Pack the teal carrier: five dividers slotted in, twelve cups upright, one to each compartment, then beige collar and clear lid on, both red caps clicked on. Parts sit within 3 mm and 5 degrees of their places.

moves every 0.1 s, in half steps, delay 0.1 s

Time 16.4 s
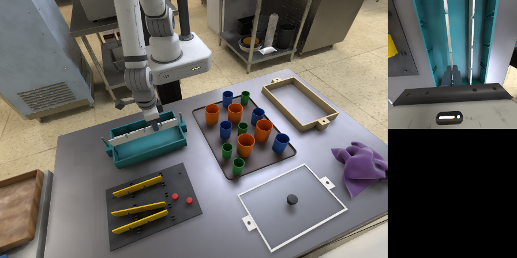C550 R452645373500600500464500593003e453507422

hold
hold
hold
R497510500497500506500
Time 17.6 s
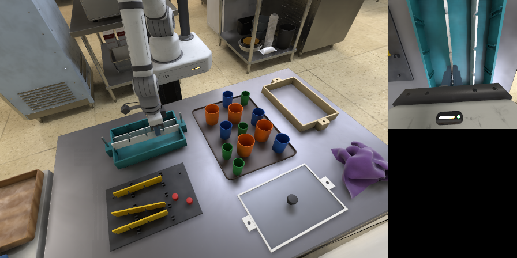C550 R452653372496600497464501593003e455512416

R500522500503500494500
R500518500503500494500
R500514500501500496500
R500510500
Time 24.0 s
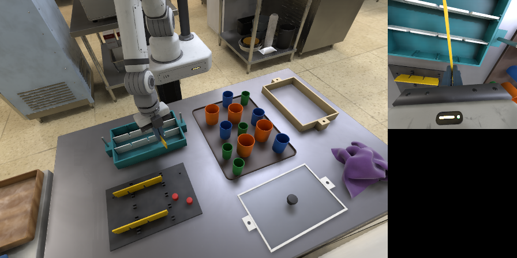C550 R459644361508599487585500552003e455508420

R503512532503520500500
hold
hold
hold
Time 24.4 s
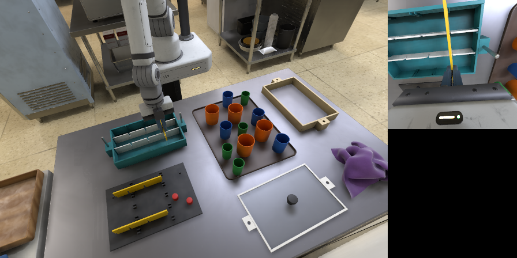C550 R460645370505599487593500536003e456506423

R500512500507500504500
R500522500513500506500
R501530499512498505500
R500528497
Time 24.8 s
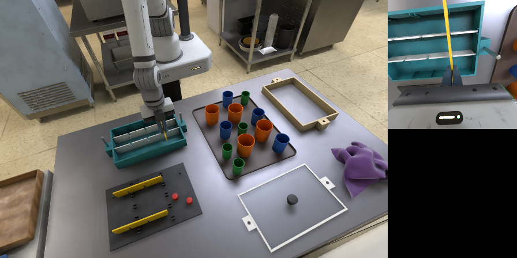C550 R460648370503600492593500536003e456508420

R499524499
R501518496
R501516496
R500516497496500499500
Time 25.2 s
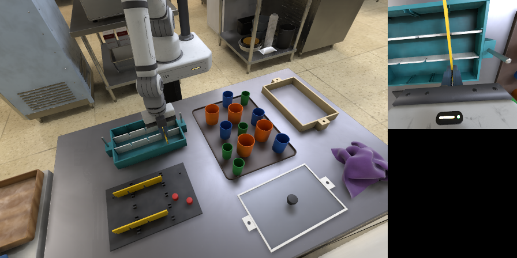C550 R460653369502600494593500536003e457512416

R501520499493500496500
R501520499490500496500
R501516499491500498500
R499514499493500499500
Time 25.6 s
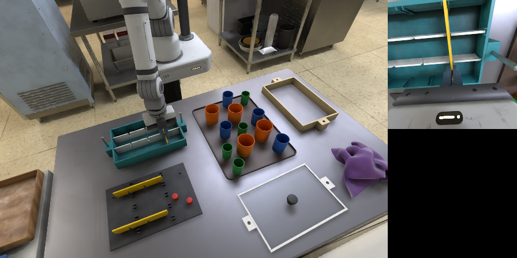C550 R460656369504599490593500536003e456513414

R499510499496500499500
R500508500
hold
hold
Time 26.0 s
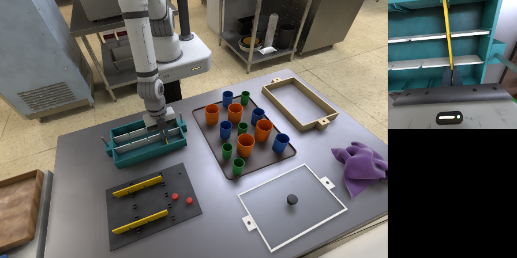C550 R460659369505599487593500536003e456514413

hold
R500500500500500500511
hold
hold
hold
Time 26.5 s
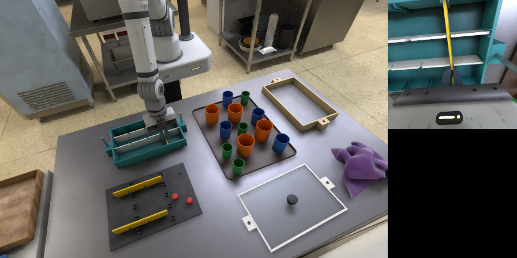C550 R460659369505599487593500536009e456515413

R500488500
R500464500
R497442492500490500500
R490430472503474500500
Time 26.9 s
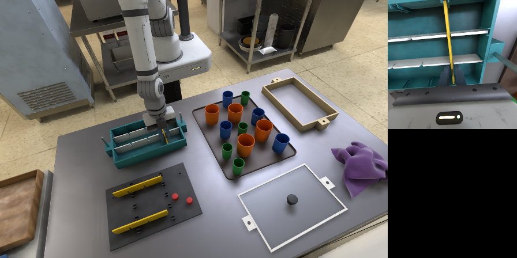C550 R460656369505599487593500536014e456513415

R482442449504456501503
R473468428504438504500
R470492420504428504500
R468502415506424505500
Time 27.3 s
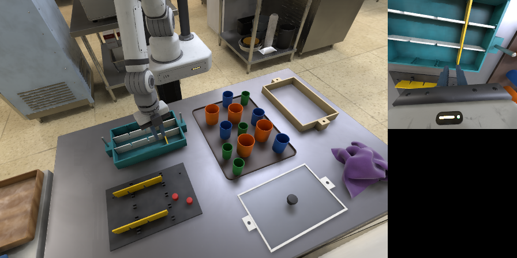C550 R457645360507599491580500561017e453510418

R467502417505424507500
R467500417503424505500
R466500416500424506500
R466500416500424506500
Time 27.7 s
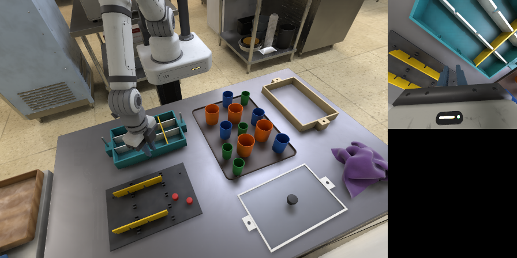C550 R451645343506600498537500593017e450519408

R467500417499426507500
R468500418499428507500
R473504431499438507500
R480512450499456504500
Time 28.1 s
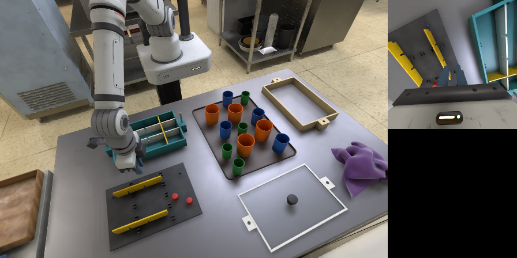C550 R444645326502600500486500599017e448529400

R488514471497474503500
R495508488499488501500
hold
hold
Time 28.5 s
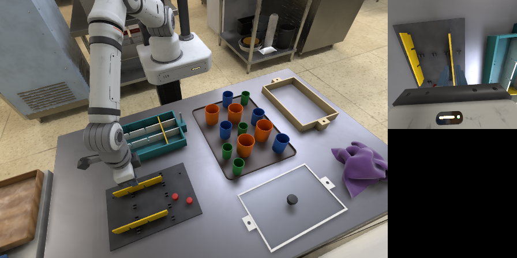C550 R441647319500600500464500593017e447536396

hold
R499520499
R496538499
R496552499
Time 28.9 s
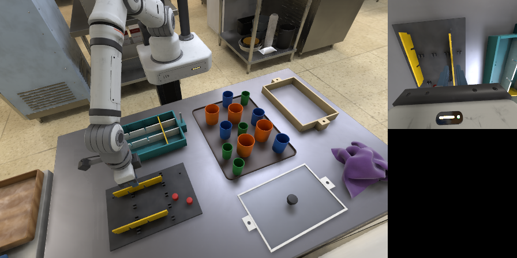C550 R441650319500600500464500593017e447536395

R497546497
R500536500
R500524500
R500512500
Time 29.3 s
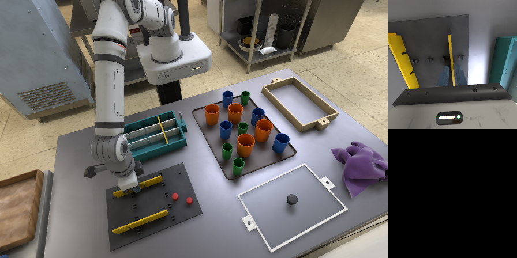C550 R441658319500600500464500593017e447542392

R500504500
hold
R499500501500500500483
R500498500
hold
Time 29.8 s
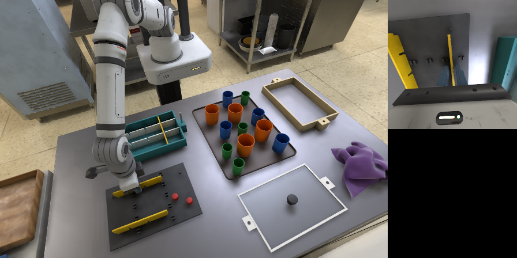C550 R441659319500600500464500593017e447543392

hold
hold
hold
hold
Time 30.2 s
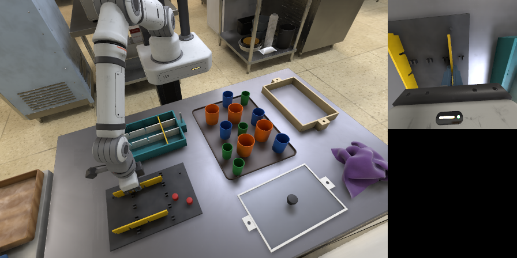C550 R441659319500600500464500593003e447543392

hold
R500476500
R499452504500504500500
R500430524500520500500
R500430548500538500500
R500448569500556500500
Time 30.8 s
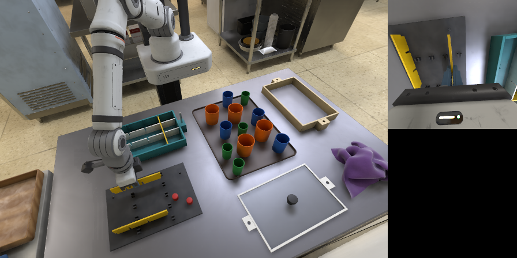C550 R441651320500600500469500595003e447537395

R500474584501568499500
R501494592501574499500
R501498592500576500500
R501498592500576500500
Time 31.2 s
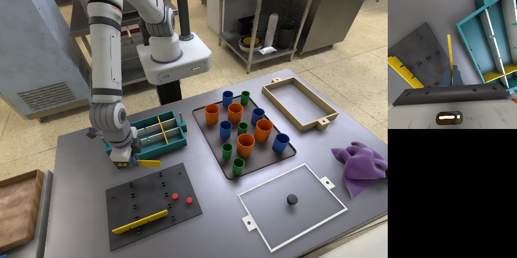C550 R441645336500600500513500599003e447523405

R501498592501576499500
R501500592501576499500
R501498592501574501500
R501498589501572501500
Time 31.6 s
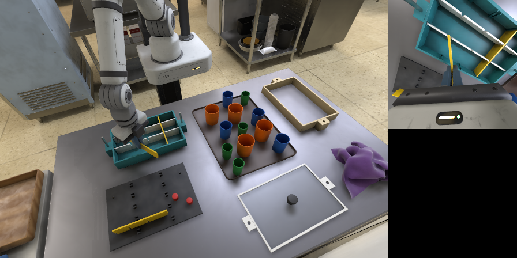C550 R440644354501600499562500579003e447514414

R500500581501568499500
R501508562501552499500
R500514543500534500500
R500512521501518501500
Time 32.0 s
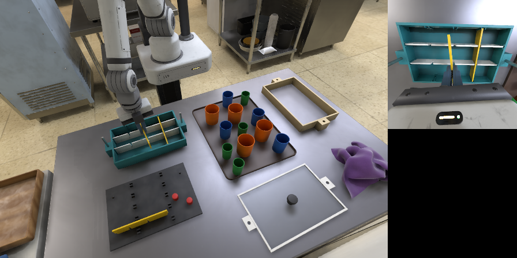C550 R440645370501600500590500543003e447508421

hold
hold
hold
R500508503507500504500
